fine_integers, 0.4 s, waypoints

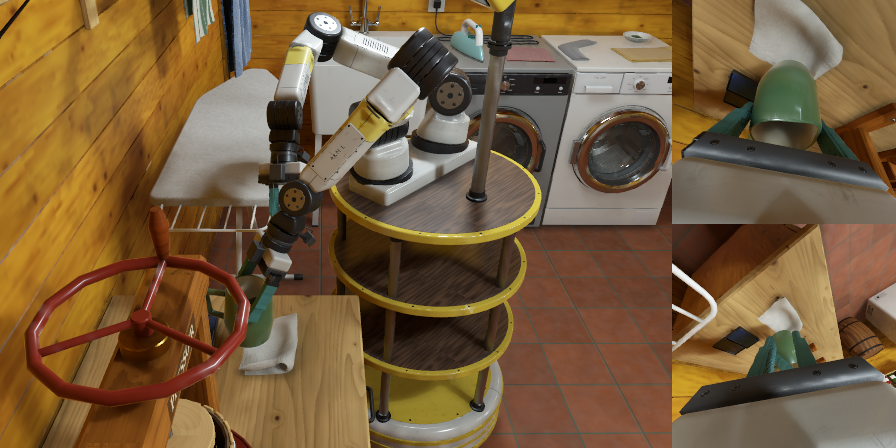R 95 477 220, -40 43 -81, -87 -45 20, 30. L -1 670 154, 19 46 -87, -92 40 1, 99. Camera -846 1279 986, 59 -61 -53, -72 -70 1
9456,47749,22046,-23910,15665,9031,2974,-138,66973,15375,-14712,22426,3983,9913

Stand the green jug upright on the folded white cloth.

9472,47753,22049,-23900,15666,9024,2974,-1330,63399,12862,-14695,22411,3941,8913
